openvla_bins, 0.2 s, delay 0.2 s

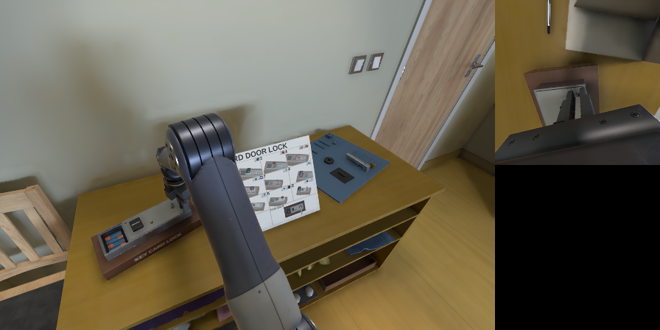R -225 147 833, 0 77 64, 75 42 -51, 12. Base. Camera 734, 0 -77 -64

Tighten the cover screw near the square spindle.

128 128 128 128 68 78 27 128 128 128
